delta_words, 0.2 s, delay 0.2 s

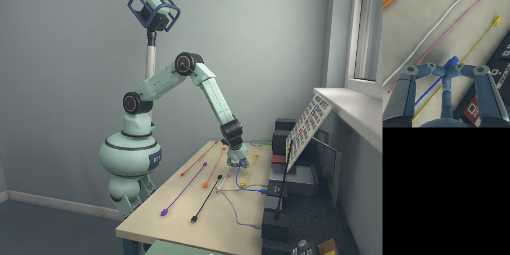R 230 453 1201, 27 82 51, 95 -30 -2, 3, tips 0 -10 132, 7 4 129, -8 6 132. Base. Camera 487, -1 21 98, 100 3 0

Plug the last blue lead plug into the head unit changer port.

R left 4 up 49 near 35 tipaway 1 cw 20 close 3t500504499i498499500m503497498 B500500500
